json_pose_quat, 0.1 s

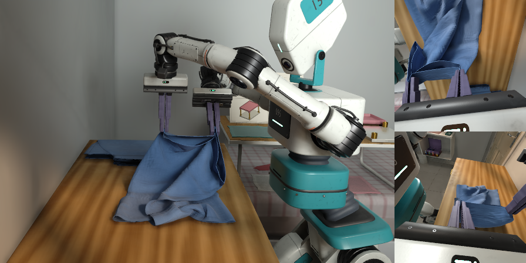R 332 -58 967, 5 78 -62, 100 -6 0, 6. L 491 -58 977, -1 -18 -98, 100 -5 0, 3. Base. Camera 607 1384 1288, -15 -96 -22, -99 14 4
{"right": {"position": [0.332, -0.058, 0.967], "rotation": [0.298, -0.654, -0.618, -0.318], "gripper": 0.006}, "left": {"position": [0.491, -0.058, 0.977], "rotation": [0.060, 0.722, 0.686, -0.064], "gripper": 0.003}, "base": [0.000, 0.000, 0.000]}

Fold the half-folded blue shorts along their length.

{"right": {"position": [0.330, -0.082, 0.956], "rotation": [0.312, -0.645, -0.615, -0.329], "gripper": 0.004}, "left": {"position": [0.489, -0.082, 0.967], "rotation": [0.056, 0.723, 0.687, -0.057]}}
